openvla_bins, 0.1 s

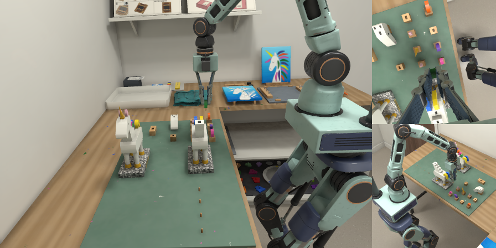R 81 -103 1051, 4 90 43, 100 -4 -3, 11. Base. Camera 547, -4 -91 -42

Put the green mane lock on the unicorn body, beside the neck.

123 129 110 128 128 128 13 128 128 128
